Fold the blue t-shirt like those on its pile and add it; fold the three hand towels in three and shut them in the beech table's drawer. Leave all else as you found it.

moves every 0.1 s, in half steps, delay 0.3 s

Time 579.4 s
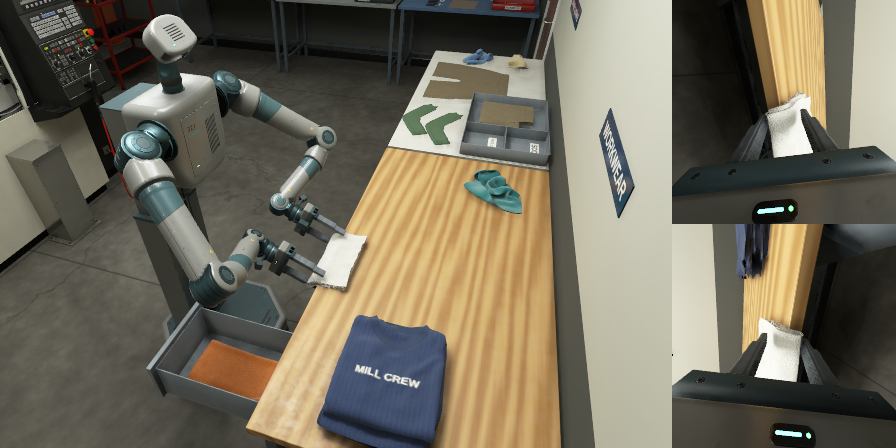C540 R485779516587541471461591513060e416720457 L503779569586541471539409487060e483721657

L492492503
R494492502500500500489 L492494503500500500490
R492496503 L492496503
R492498503500500500493 L492498503499500498490
R492502503 L494502502
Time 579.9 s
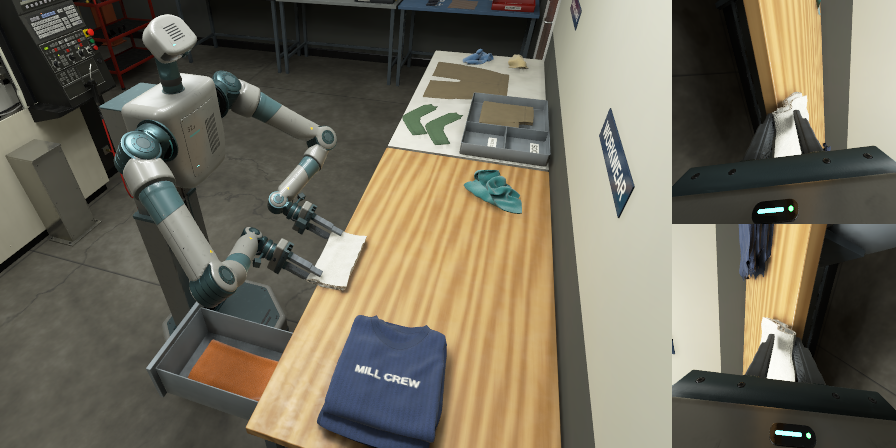C540 R483777516587541471461591513025e415720457 L501777569587541471539409487027e483721657

R494504502500500500496 L494504502
R494504502 L496504501
R496504501 L496504501
L496502501500500500490
hold
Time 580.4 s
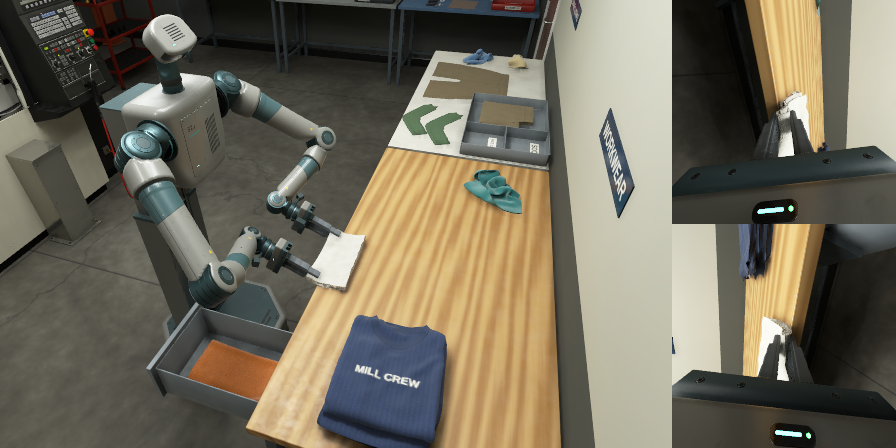C540 R483777517587541471461591513014e415721457 L500777570587540471538408487021e482722657

L498498501500500500495
R498498501500500500493 L498498501500500500491
hold
hold
hold
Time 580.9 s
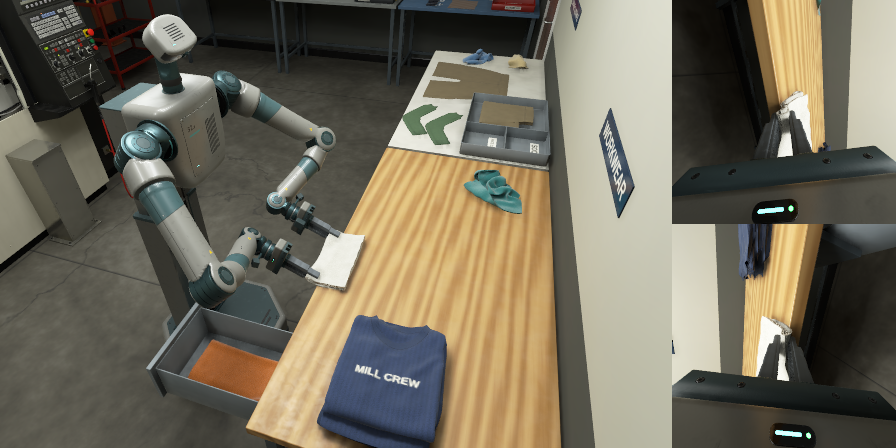C540 R482778517587541471461591513011e415721457 L500778570587540471538409487018e482723657

R498500501
L498498501500500500490
hold
L498498501500502500495
hold
L498498501502500499494
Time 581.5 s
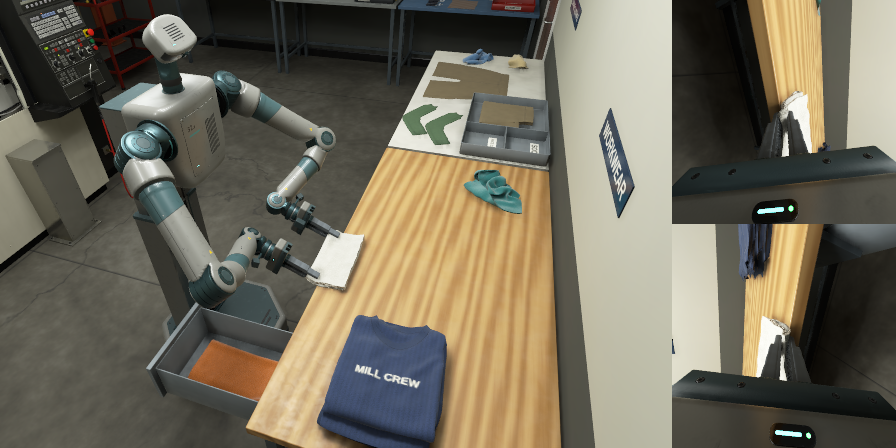C540 R482778517587541471461591513010e415721457 L500778570587540471538408488011e482723657

hold
hold
L498500501501500502500
hold
hold
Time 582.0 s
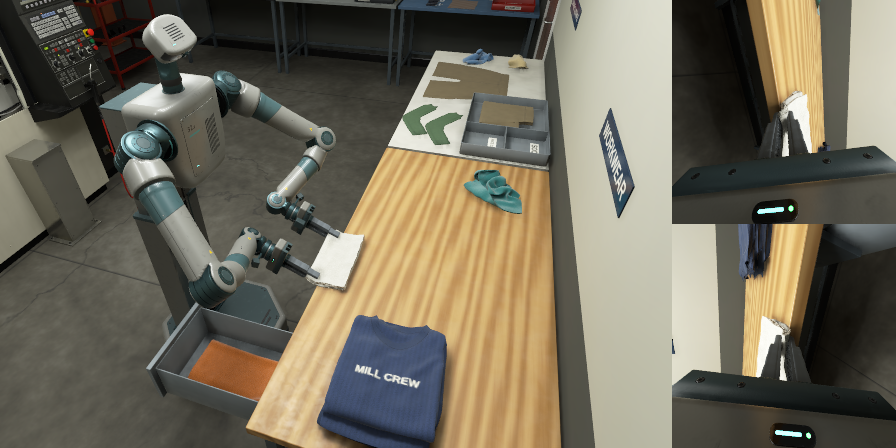C540 R482778517587541471461591513010e415721457 L500778570587540471538408487011e482723657

hold
R498496501 L500496500
R498494501501500502500e508490497 L502492499501500502500
R502486499501500504500 L504486499501500504500
R504480499503500508500 L506478500503500508500
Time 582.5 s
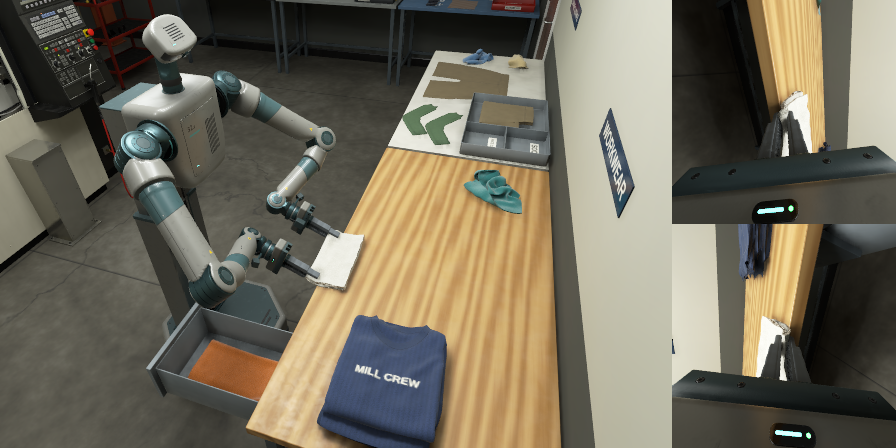C540 R482778517587541471461591513010e415721457 L500778570587541471539409487011e482722657

R509470497504500511500 L510470499504500511500e522468503
R509464495505500513500 L512464498505500513500e527460504
R513458494506500517500 L514458497506500517500
R513452494506502519500 L513454495506500519500
R513450495507500521500 L513450495507500521500
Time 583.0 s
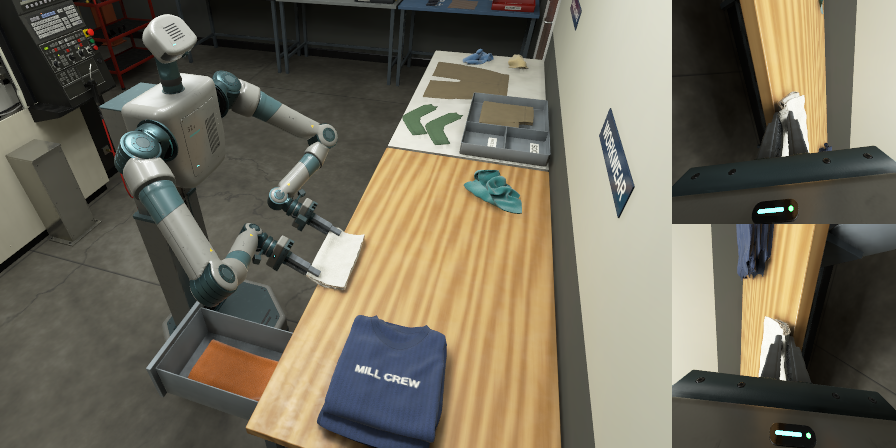C540 R483774516584546472456589514010e417717455 L502774569584546472544411485011e485718658

R511450496507500521500 L511450496507500521500
R511450496508500523500e523442480 L509450497508500523500
R509450497508500523500e523440482 L510450499508500525500
R508448497508500525500e522438484 L508448497508500525500
R506450498509500527500e520436485 L506450500509500527500
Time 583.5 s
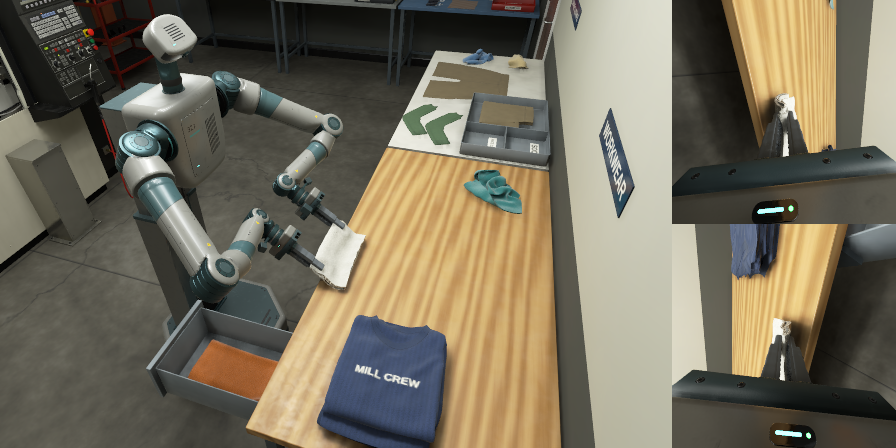C540 R486765515577558474445581518010e420709452 L504765568577558474555418482011e490710659

R504448499509500527500 L504448499509500527500
R503448497510502528500 L504448499510500528500e525434500
R504448499510500528500 L504448499510500528500e525432498
R504448499510500530500 L504448499510500530500
R504450499511500532500 L504450501511500532500
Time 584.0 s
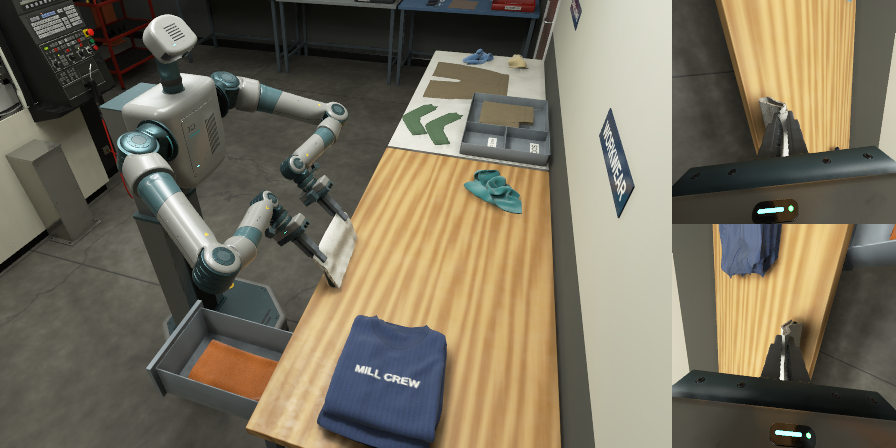C540 R488755515565573478431569523010e424696448 L506755568565573478569431477011e495698660

R504448499511500532500 L504448499511500532500
R502448499512500534500 L502448499512500534500
R502448499512500534500 L502448499512500534500
R500450500512500534500 L502450499512500534500
R500454500511500532500 L500454500511500532500
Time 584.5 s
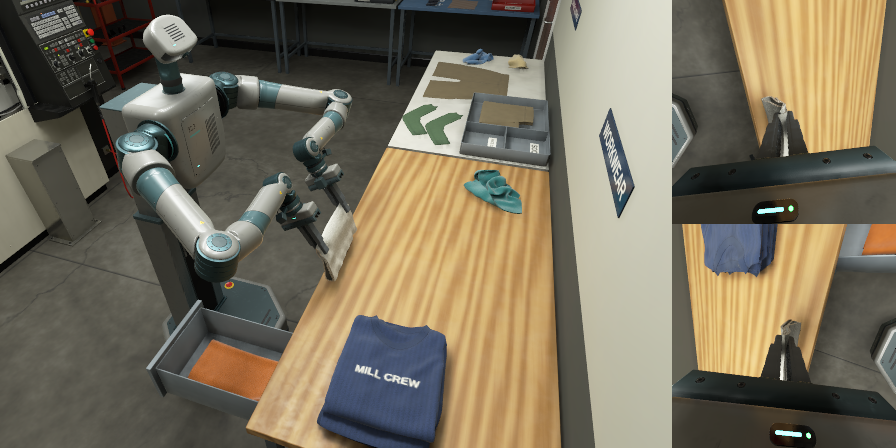C540 R489744514547587484418550527010e427683446 L507744568547587484582450472011e499685659

R498460501510500528500 L498460501510500528504
R498466501508502523500 L498466501508500523500
R496476501506502517500 L498476501505500515500
R498482501504500511500 L498484501503500509500
L496490501
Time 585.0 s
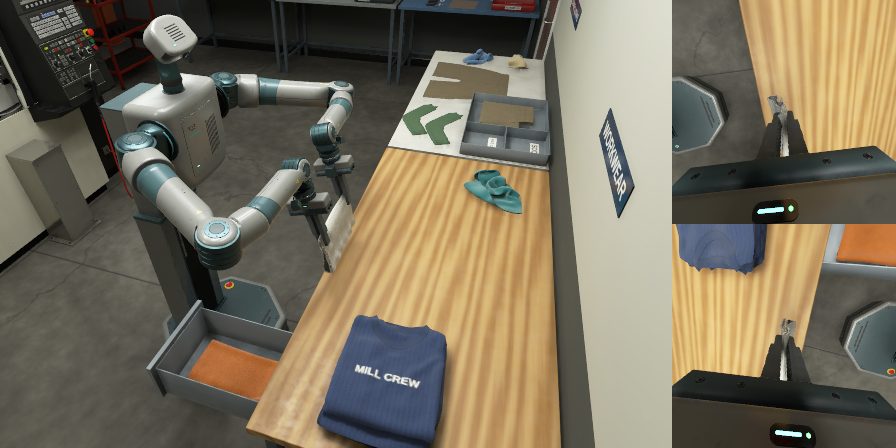C540 R490735514526596491409528530010e430673446 L508735567526596491591473469011e502675657

hold
hold
hold
hold
hold
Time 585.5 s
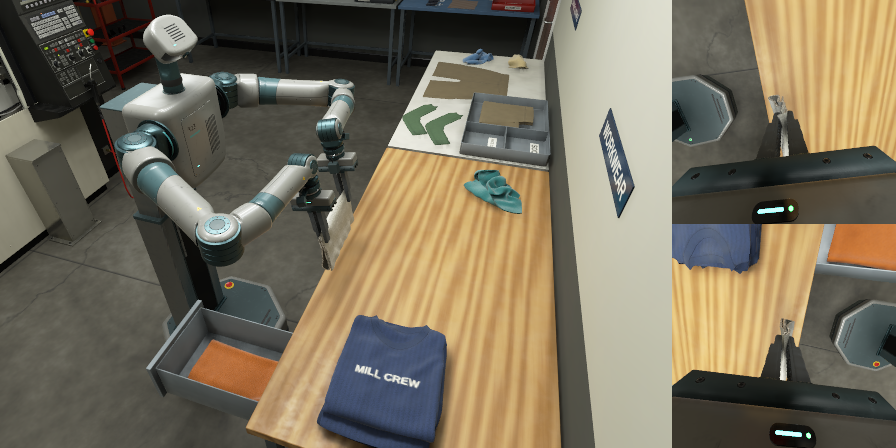C540 R490732514520598494407521531010e431671447 L508732567520598493593479469011e502672656

hold
hold
hold
hold
hold
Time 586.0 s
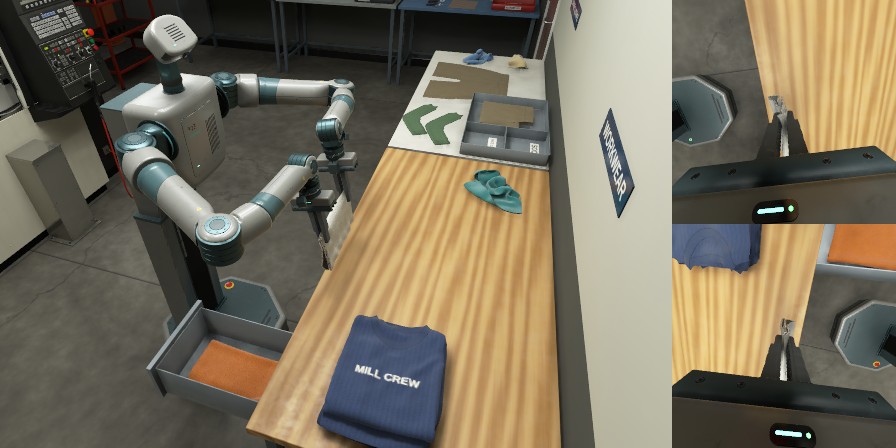C540 R490733514520598493407521531010e431671447 L508732567520598493593479469011e502672656

hold
hold
hold
hold
hold
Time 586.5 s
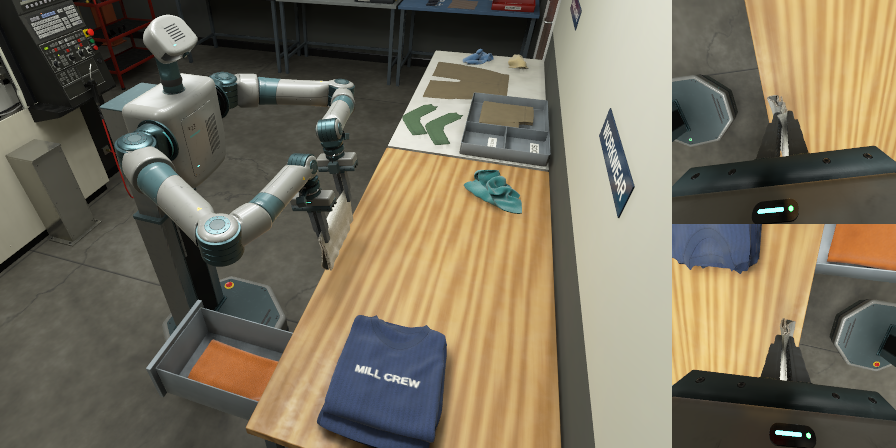C540 R490733514520598493407521531010e431671447 L508732567520598493593479469011e502672656

hold
B500500498
B500500491
B500500479
B500500467
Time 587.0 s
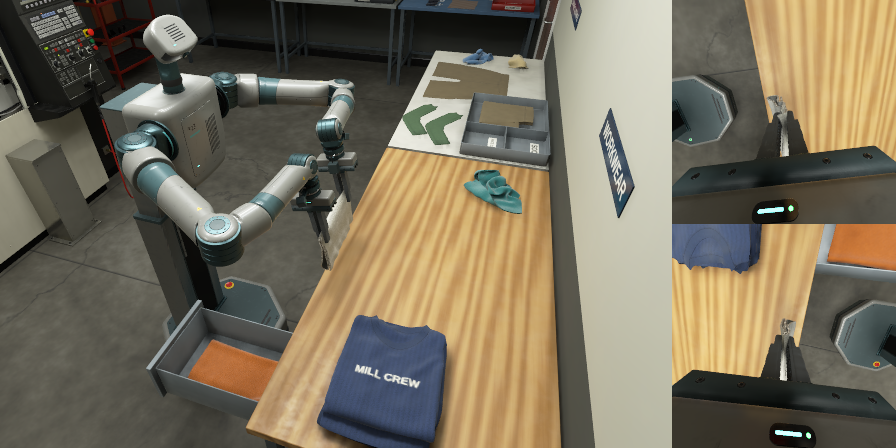C540 R490733514520598493407521531010e431671447 L508732567520598493593479469011e502672656

B500500456
B500500446
R496498500 L497498499 B500500437
B500500430
B500500424
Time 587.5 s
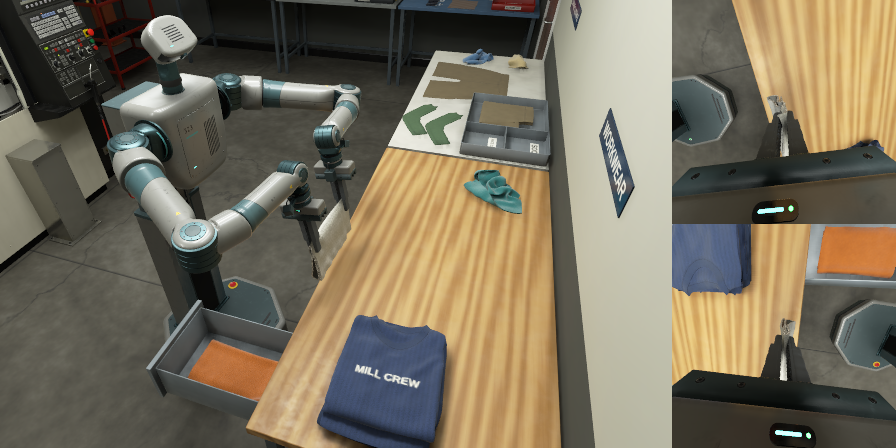C540 R481733501519598491411521541010e419671441 L505733552519598491589479459011e508672644

B500500420
B500500418
B500500418
B500500420
B500500424
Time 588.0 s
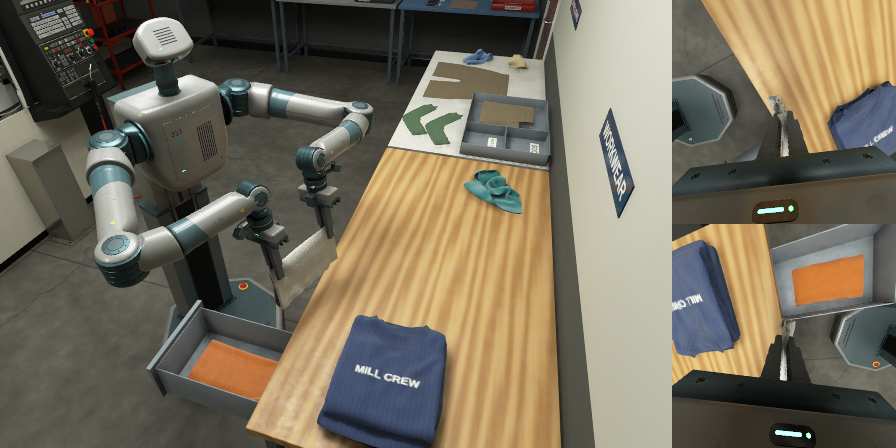C540 R451733469516598486427521565010e370671430 L488733511516598486573479435011e518672595

B500500429
B500500436
B500500444
B500500454
B500500465
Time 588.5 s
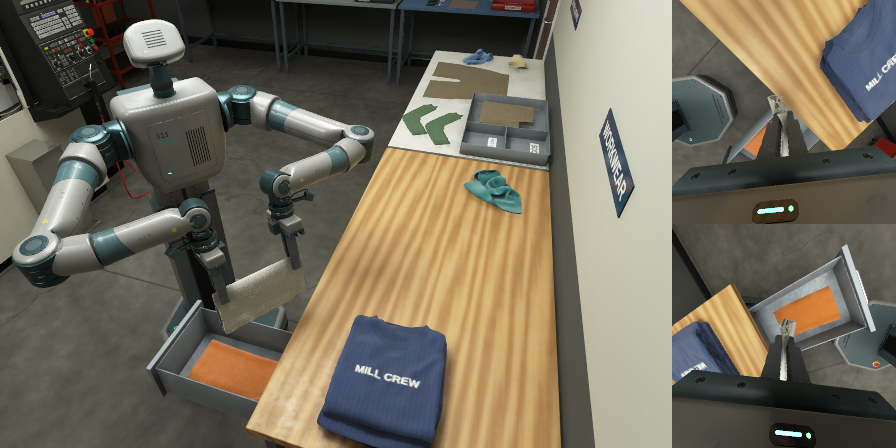C540 R419733451512598483445521581010e336671432 L466733483512598483555479419011e516672561

B500500477
B500500489
hold
hold
R498498504500504500500 L500498500500502500500
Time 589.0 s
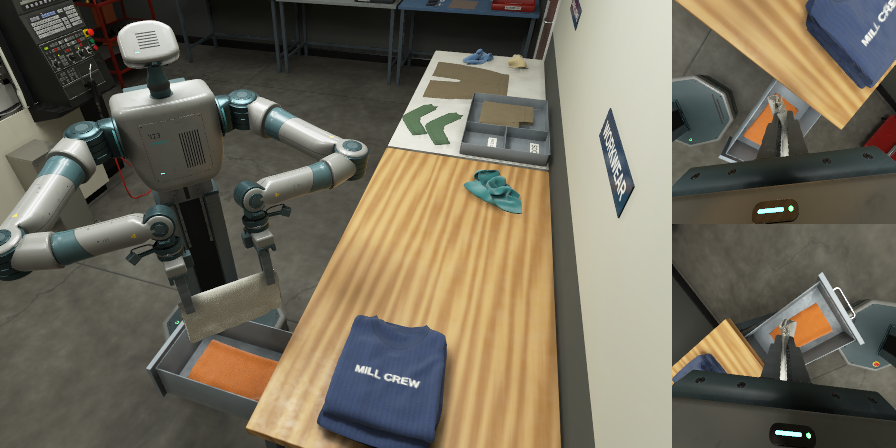C540 R400733445510598482456521587010e311671438 L451732470510598481544479413011e510672537

R492498503500508500500 L496498494502506501500
R487498503502512501500 L494498486504510502500
R480498504504516502500 L494500477504516502500
R476500504505520503500 L492500467504520502500
R471502505507526504500 L491502460505526503500
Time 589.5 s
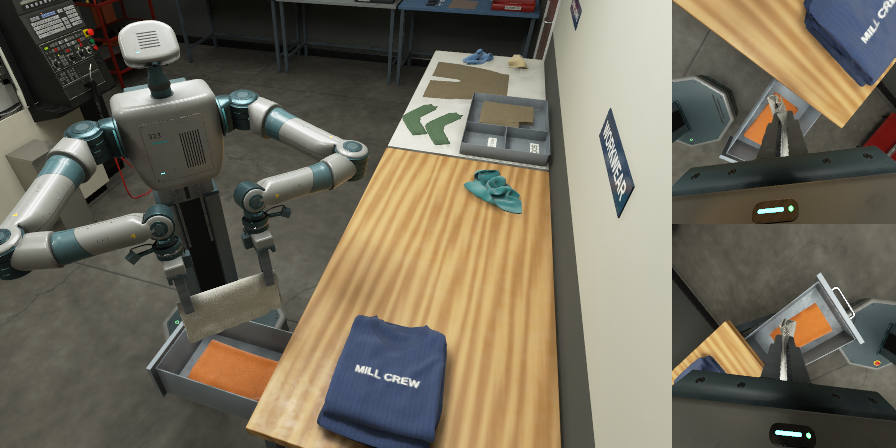C540 R400733445509598481459521589010e311671438 L451733469508598482542480411011e509672536

R468504506507530504500 L487504454505530503500
R467506508508532502500 L486506448506532501500
R469508509508532502500 L484508447506532501500
R471510510508532502500 L482510446506532501500
R473512509508530502500 L483512449506530501500
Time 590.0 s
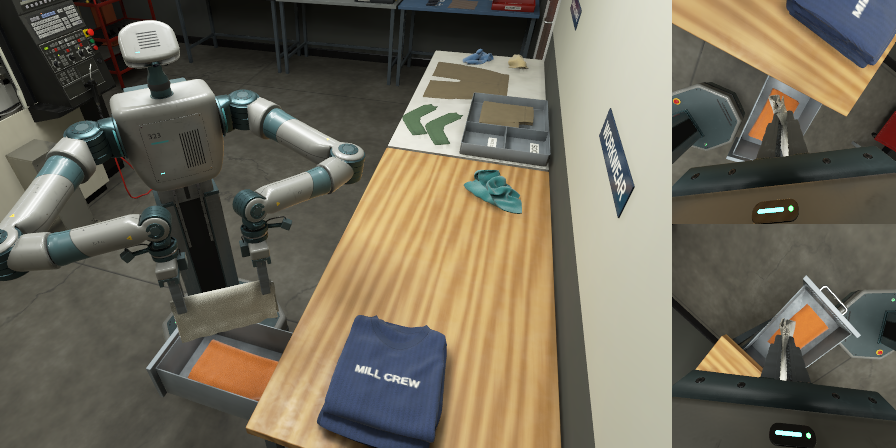C540 R395733446504599484473516595010e309671439 L449733461504599485527484405011e507672532

R476514508508530502500 L484514452506528501500
R480516508508528502500 L482514455506526501500
R483516507506526501500 L483516458504526500500
R485518508506524501500 L484516461505524498500
R488520507506522501500 L485520463505524498500
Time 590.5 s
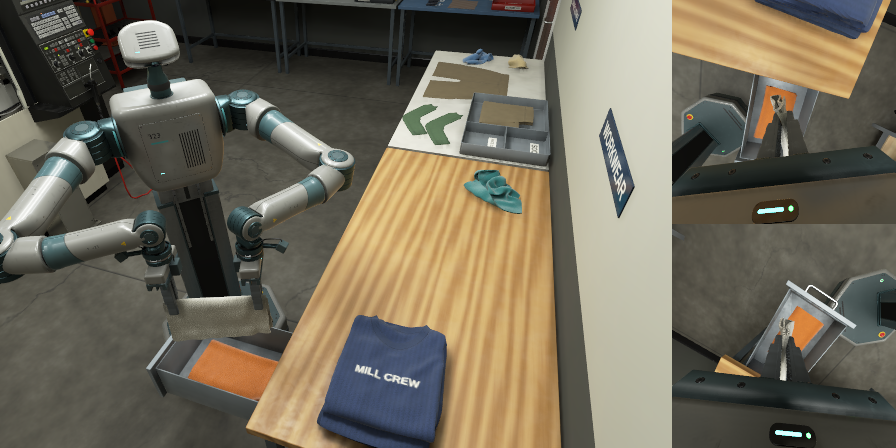C540 R389736447501599490495510599010e306674439 L446736450500600490505490401011e499672524

R488524507507522499500 L486522464505522498500
R490526506505522498500 L486528466504520500500
R490532506505520498500 L485532468503520499500
R493536505504520500500 L486536469503518499500
R493542505504518500500 L487540471503518499500
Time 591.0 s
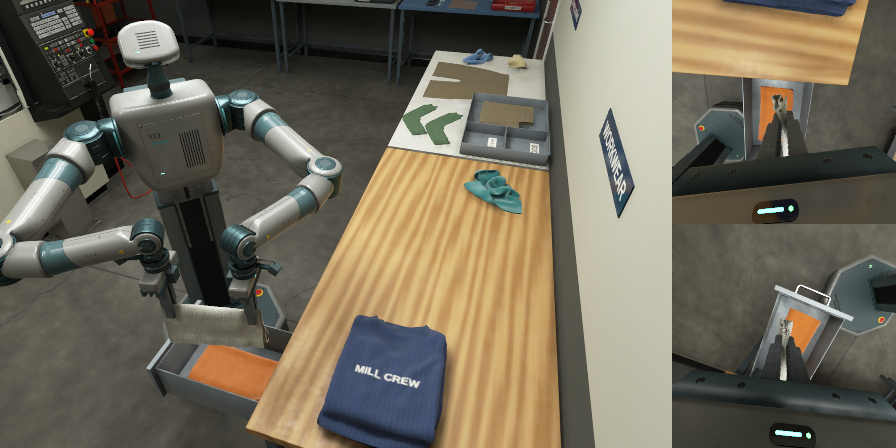C540 R386741448499600495512505599010e304677440 L442741441499600495488495401010e491674516

R495544506503518499500 L487544471503516499500
R495546506503516499500 L489546477503516499500
R497542505503514499500 L490544479501514498500
R498538504503510499500 L492538485501512498500
R500530504503508499500 L494530490501508498500
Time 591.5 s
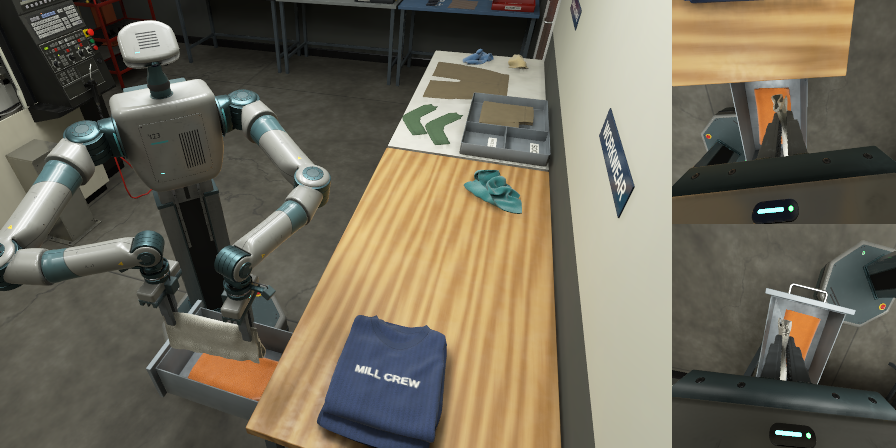C540 R385749449499600498525502597010e301683441 L439749434499600499475498403010e482677511

R500522504 L496520494
R501514503 L499512497
R499506502500502500500 L500506500500502500500
hold
hold
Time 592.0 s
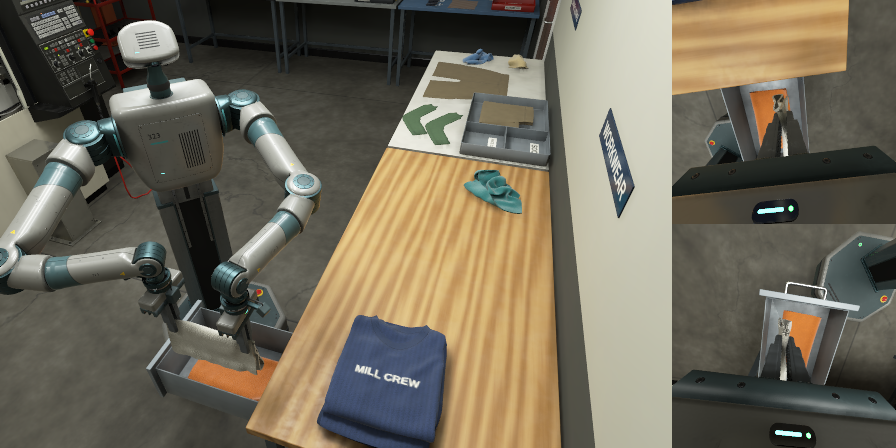C540 R384757449499600500531500595010e300687443 L438757431500600500469500405010e476681507

hold
hold
hold
R501500503 L501498503
R501502503499500497500e503496499 L501502503498502499500
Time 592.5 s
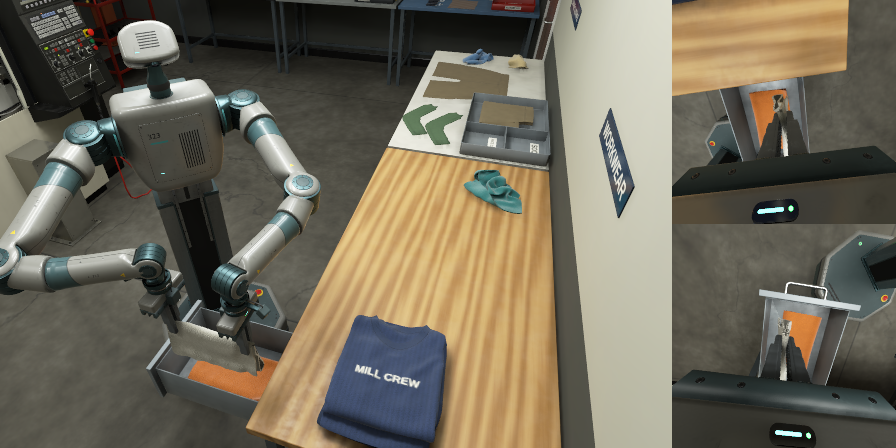C540 R384758449500600500532500595010e300688443 L438758431500600500468500405010e475682507

R501508503 L501506503
R500512504 L501514503
R500520504500502500500 L500520504e491506496
R500526504 L500526504
R501532503 L498530504
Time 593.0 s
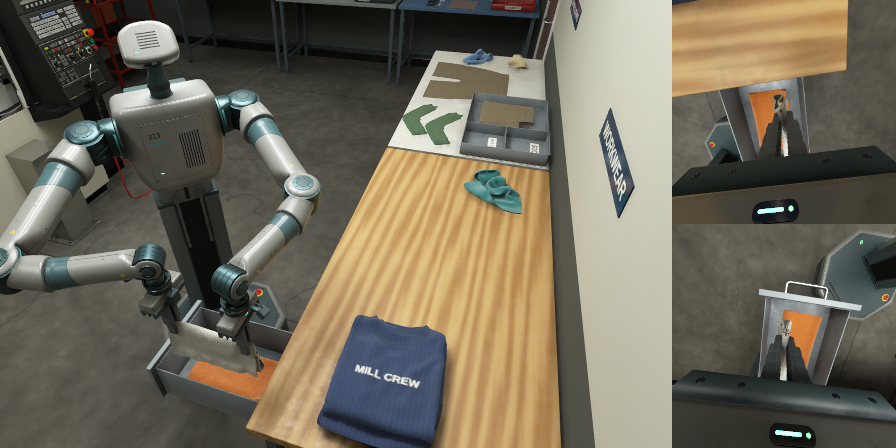C540 R384758449501600500532500595010e300688443 L438758431500600500467500405010e475682507

R501534503 L498532504
R500534504 L498534504
R498534504 L501536503
R498536504 L501536503
R499536502 L500536504
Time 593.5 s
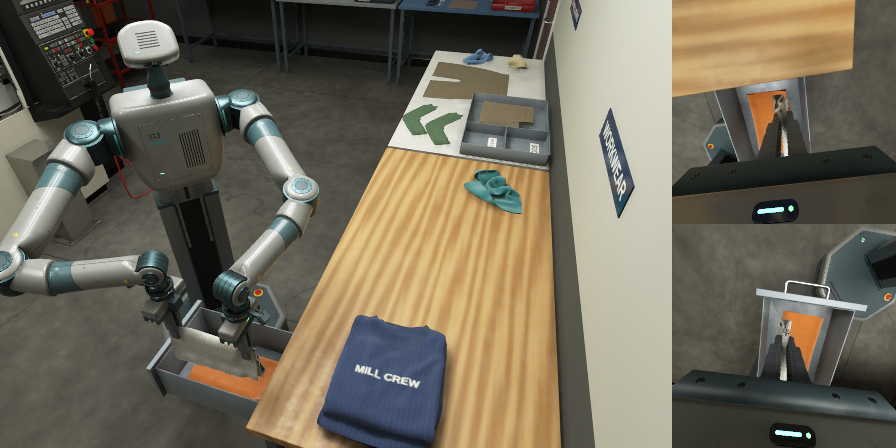C540 R384765449500600500532500595010e300691444 L438765431500600500467500405010e474684507

R501536503 L501536503
R501536503 L501536503
R500538504 L501538503
R499536502 L501536503
R500536500 L501536503
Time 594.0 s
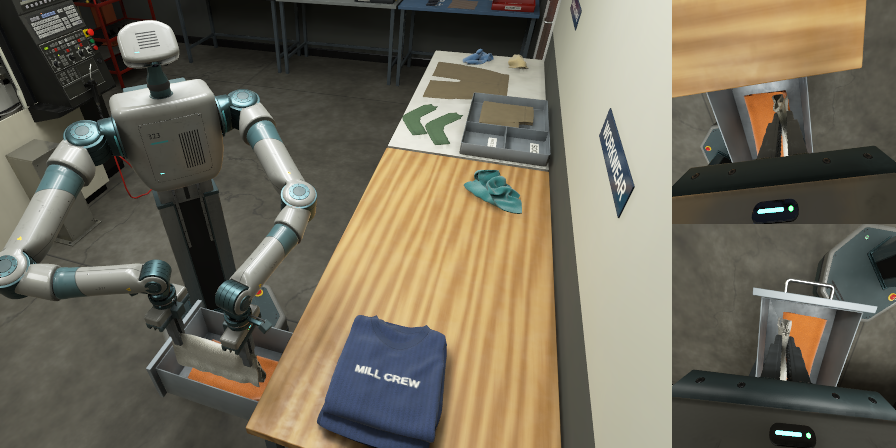C540 R384773449500600500532500595010e300695445 L438773431500600500467500405010e472689508

R500538500 L499538502
R500538500 L497538501
R498538499 L498538499
R498538499 L499536497
R498536499 L500536500
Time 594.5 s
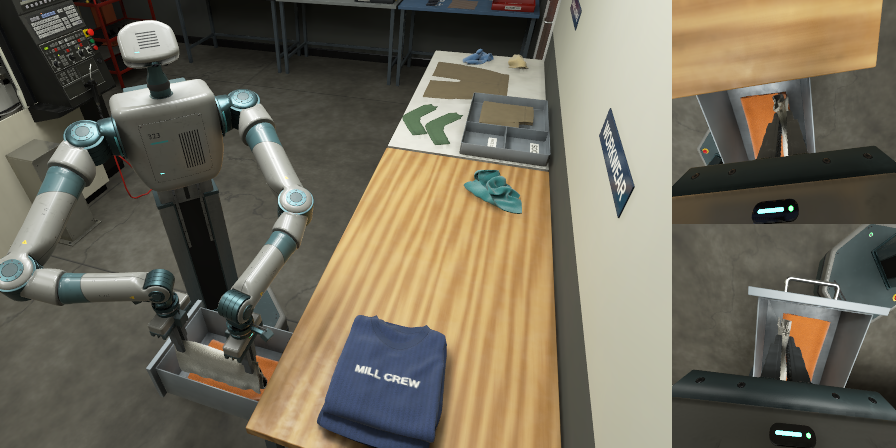C540 R384781449500600500532500595010e300699446 L437781431500600500468500405010e470694508

R500532500 L501532503
R502530505 L502528505
R505526516497500501500 L504526515497500501500
R509524527 L508524524
R511520532496500500500 L513522533496500500500e530512520
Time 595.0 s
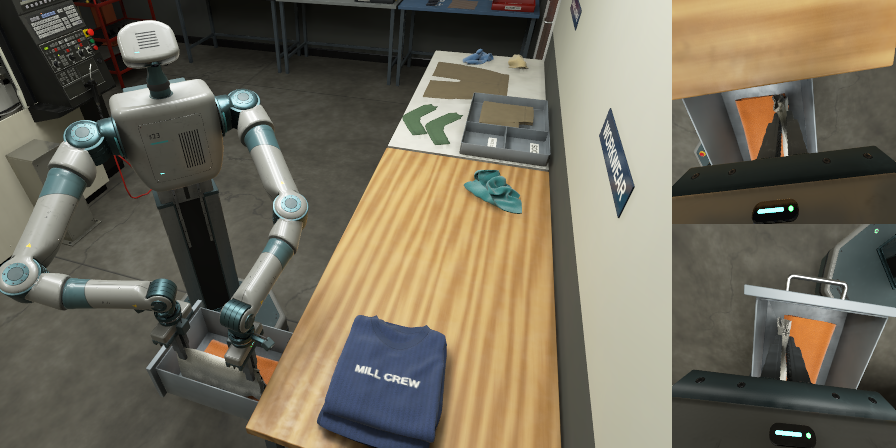C540 R384789448500600500532500595010e301703448 L437789430500600500467500405010e466698508

R511520532 L512518535
R511520532497500501500 L512518535496500503500
R510520534497500501500e522514504 L510518534
R512518535 L512520535496500503500
R511518532497500501500 L510520534
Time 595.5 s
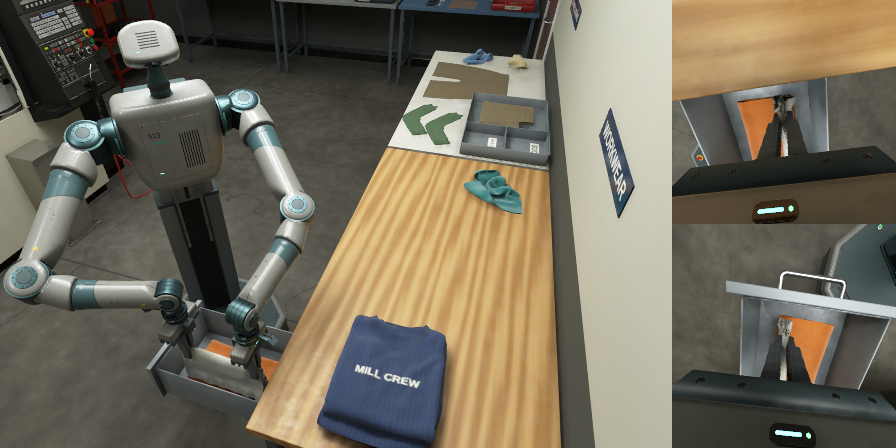C540 R386795453500600498532502595010e303707450 L439795435500600498467498405010e470701511

R511520532497500501500 L511520532
R509522531496500503500 L511520532497500501500
R509524531 L510522529
R508524529496502500500 L508524529497500501500
R508526524496502500500 L507526526497500501500
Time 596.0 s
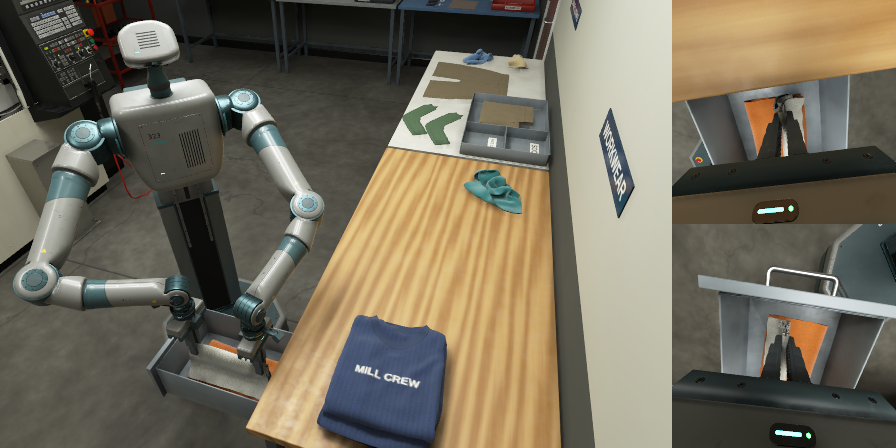C540 R388799460499600496532504595010e306710451 L441799442499600496468496405010e477704517

R508528524496500500500 L508528524496500503500
R506530523496500503500 L507530521495500502500
R506530523495500502500 L507532521
R507528521 L506530523496500500500
R506528523496500500500 L506528523496500500500
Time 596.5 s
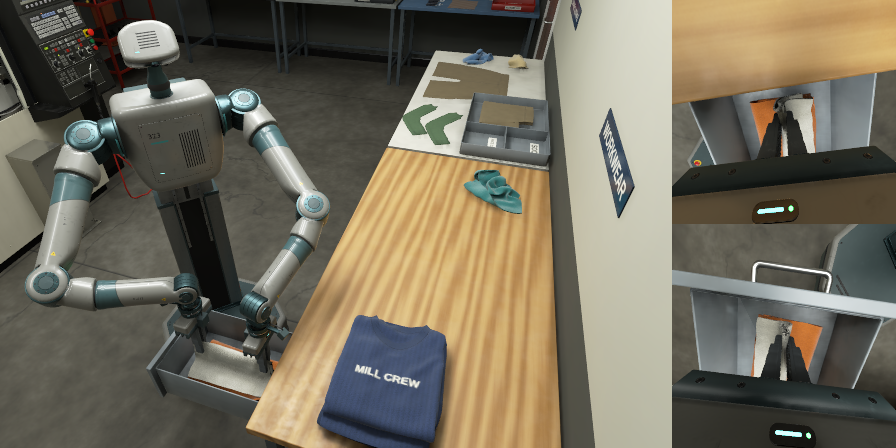C540 R390805465498600494532506594010e310715453 L443805447498600494468494405010e481707521

R506526523 L507524526
R506522523497500501500 L507522526496502503500
R507516521497500501500 L507516521
R506512519 L506512519
R504508515497500501500 L505508513
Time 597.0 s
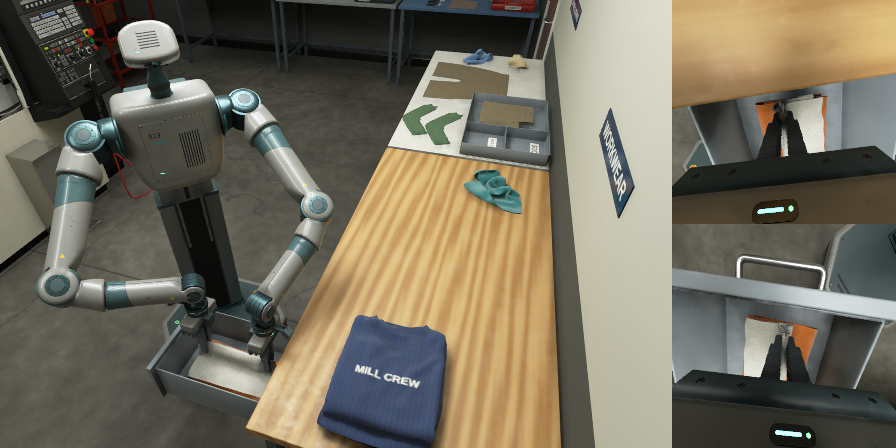C540 R391812470498600491532509594010e314721457 L445812452498600491468491406010e484712527

R502506510 L502506510
hold
hold
hold
hold
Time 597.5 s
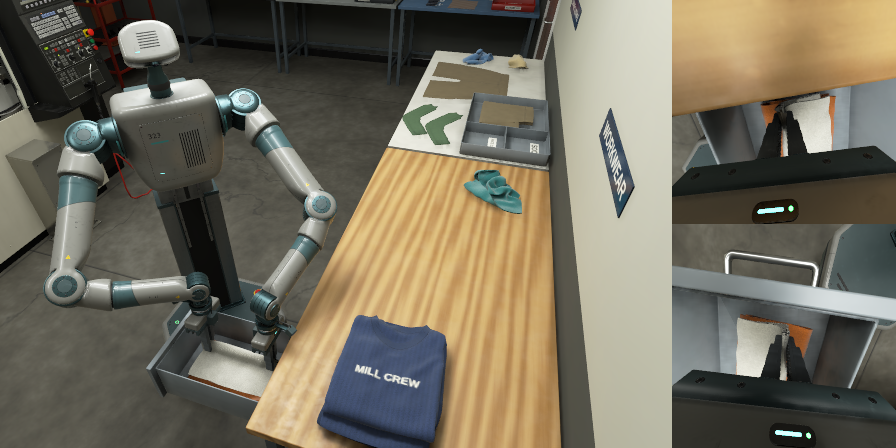C540 R392814473497599490532511594010e316723458 L446814454497599490467490406010e486713529

hold
R501500503503500499500 L500498504501498498500
R500500504 L499500506
R499502506505502498500 L501500507504500497500
R501502507505502498500 L503502508505500498500
R501502507505500498500 L502500510505500498500
R502502510505500498505 L503500513505500498510
R503500513505500498500 L503500513505500498504
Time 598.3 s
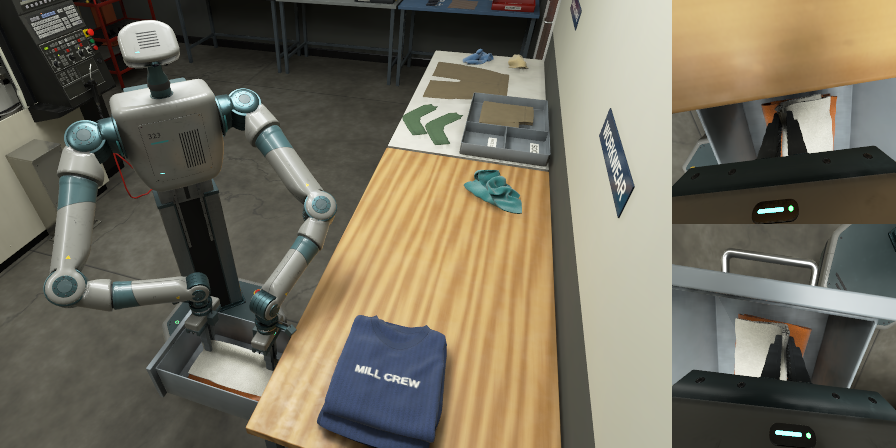C540 R392814473497600491532509594010e315723458 L446814455497600491468491406010e486713529

R504500515505500498510 L505500513505500498515
R504498515505500498500 L504498515505500498500
R505498516505500498511 L505498518505500498516
R505498516505500498500 L506498519505500498500e501492494
R505498518505500498500 L505498516505500498503e499492493
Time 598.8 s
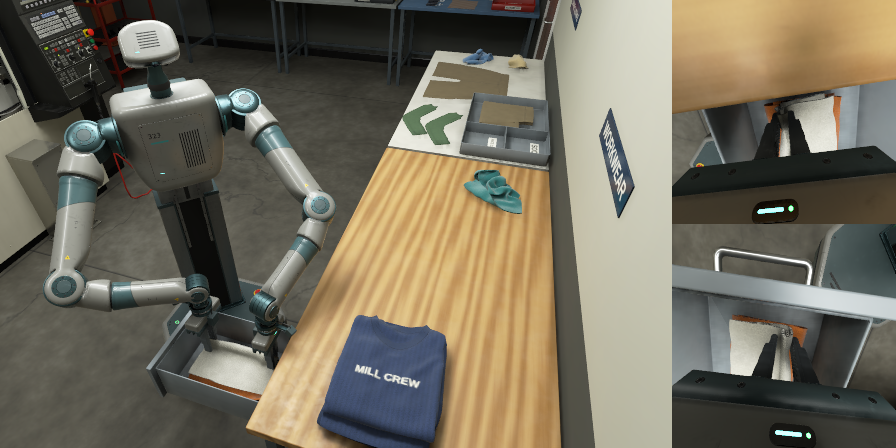C540 R393815475499600496532504595025e315724459 L446815457499600495468495405025e485713529

R504496515505500498500 L505494513
R503490513 L503488513503500499500
R502482510 L504480511
R503472508500500500503 L502472510
R501464507e504482487 L501464507
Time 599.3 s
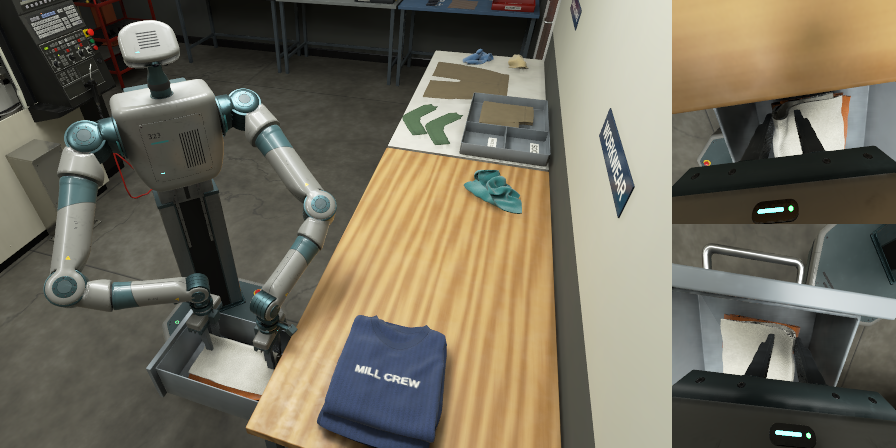C540 R394815478500600499532501595036e315724459 L447815460500600499468499405038e486712528

R500456504 L500456504
R496442503 L496442503
R495428502 L493428501
R491414500 L491412500
R489404499 L488404501
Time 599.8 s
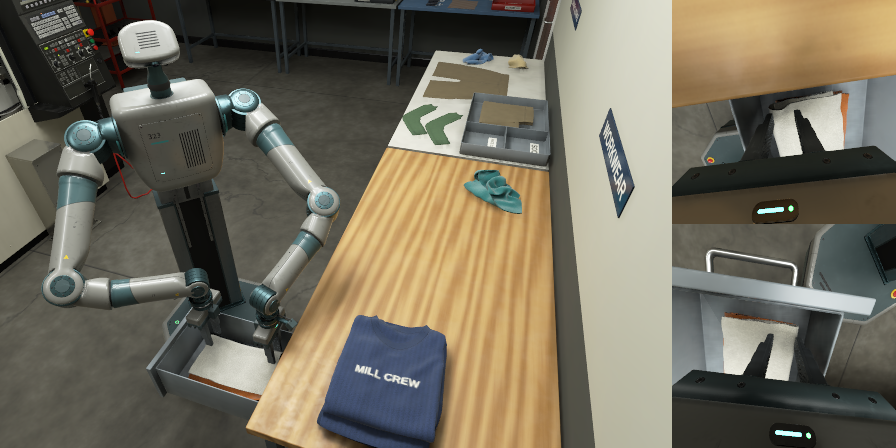C540 R394809480500600500532500595039e315722457 L448809462500600499468499405038e489709529

R491398500 L491396500
R491396500 L493396501
R495398502e505448471 L495398502
R497400505 L497402505e518444491
R502404510 L502404510
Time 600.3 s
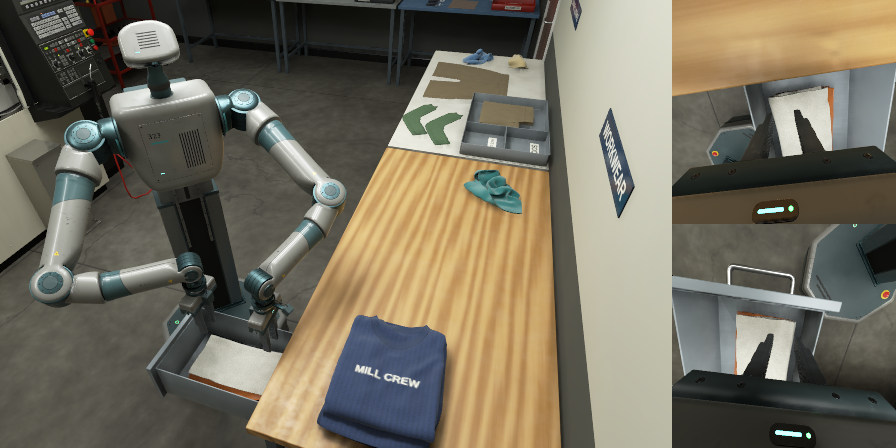C540 R393792479500600500532500595039e313714453 L446792461500600499468499405038e494700529

R504404515 L505402513
R505406521 L505404521
R506406523 L505406522
R506418523 L505418522
R506430519 L506430519
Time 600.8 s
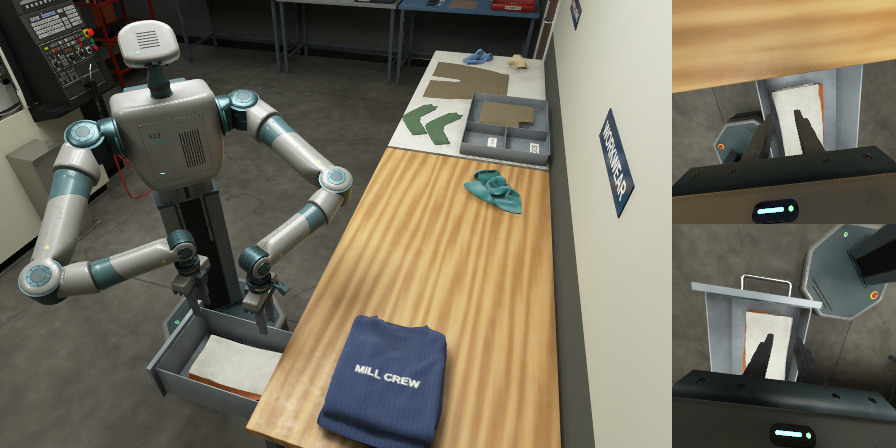C540 R393771480501600500532500595039e314704447 L446771462500600499468499405038e499689528

R502450514 L504450515
R502466510 L504464511
R501482507
hold
L499496502
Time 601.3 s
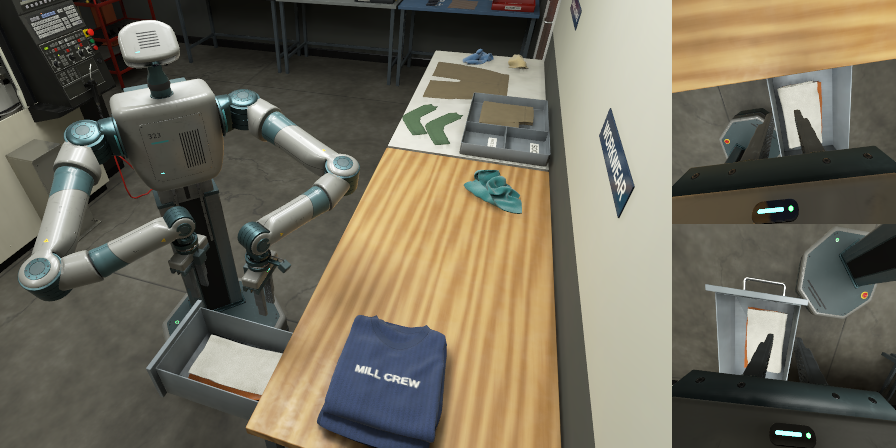C540 R394754484500600500532500595039e320696444 L448754466500600499468499405038e504680531

hold
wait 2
R494496499 L501498507
R486496497500498500503 L506496514500498500503
R473492491500496500500 L515492528
R460490487500492500500 L522488540500496500500
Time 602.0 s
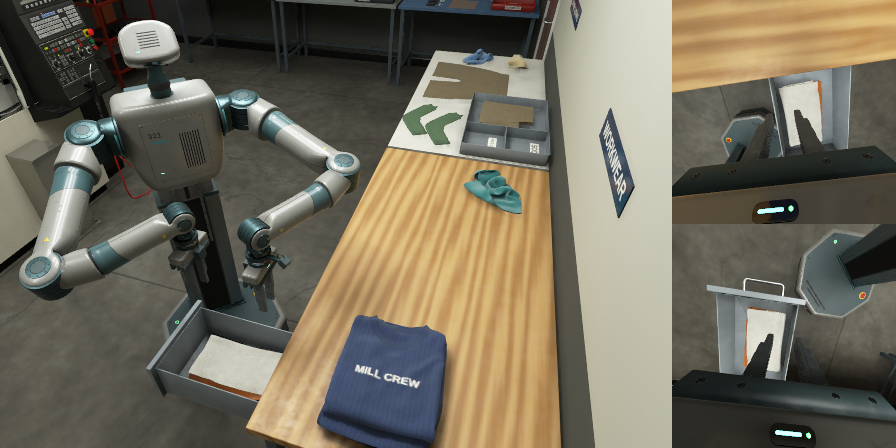C540 R394753485500600500532500595039e321696444 L448752467500600499468499405038e504679531

R444484479500490500500 L531486558500496500500
R430482474500488500503 L539484571500496500504
R421480470500488500500 L543482579500494500500
R417480470500486500500 L547480581
R415480469500486500500 L548480584503494499500e546480574
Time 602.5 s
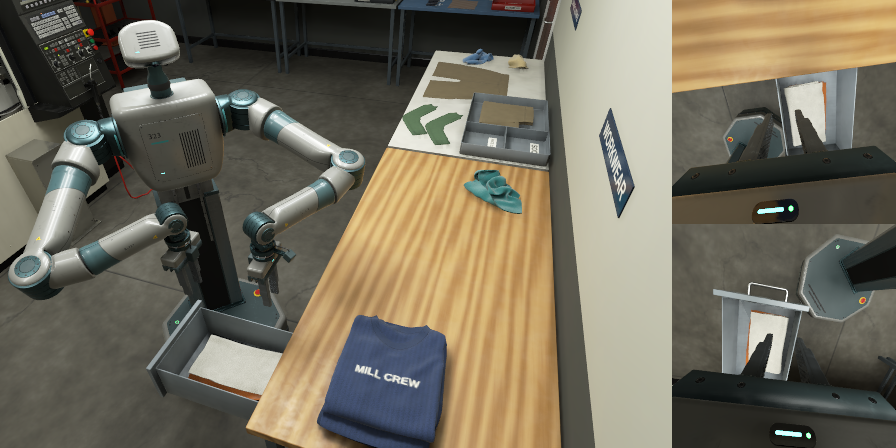C540 R388751482500600500529500596042e314694443 L451751472500600499470499405041e508679536

R415482469500486500504 L548480584503494499504
R418480468499486502500 L548480584503494499500
R418480468499486502500 L548480584502494501500
R418480468499486502500 L548480584502494501500
R415480469500486500504 L548480584502494501504
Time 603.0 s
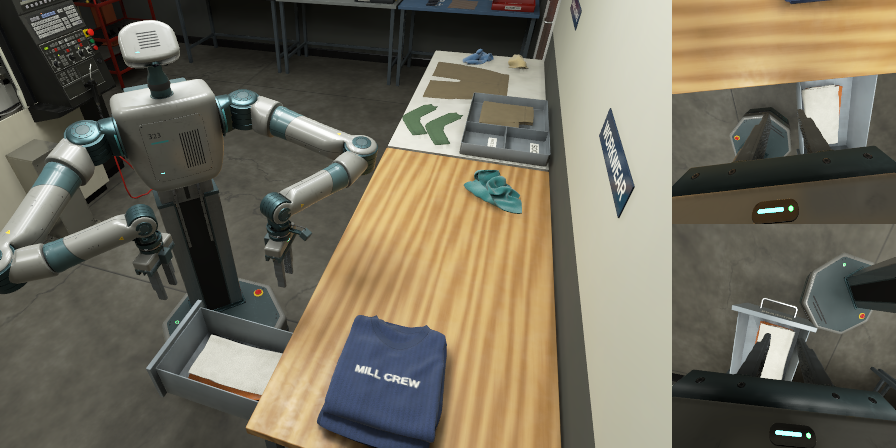C540 R372747475501600500519500598049e293689444 L461747489500600499473499404049e518675552

R415480469500486500500 L548482584
R416480467500486500500e403460539 L548480584500494500500
R416480467499486502500e408462541 L548480584
R417480470499486502504e411460545 L548480584502494501503
R417480470500486500500 L548480584503494499500
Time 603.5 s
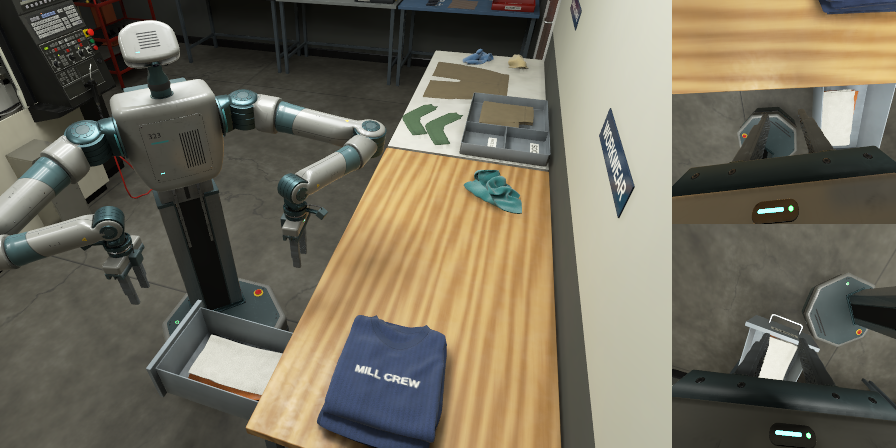C540 R354743468501600500509500600053e271682450 L471743506500600500477500403053e526672571

R418480468500486500500 L548482584503494499500
R418480468500486500500 L549482582501494498500
R419480469499486502503 L546482579500494500503
R428482473499488502500 L540484571
R442486478499490502500 L532486561502496501500
